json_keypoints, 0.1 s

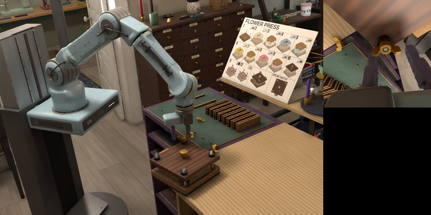R 654 -97 105, 0 0 -100, -79 -61 1, 42. Base. Camera 1143 -1207 788, -42 80 -42, 90 42 -10
{"arm": {"points": [654.2, -96.2, 224.8, 678.1, -77.9, 104.6, 629.3, -115.5, 105.0]}, "base": [0.0, 0.0, 0.000]}

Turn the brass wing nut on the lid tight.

{"arm": {"points": [665.7, -115.3, 225.0, 689.8, -97.1, 104.8, 641.1, -134.7, 105.1]}, "base": [0.1, 0.0, 0.000]}
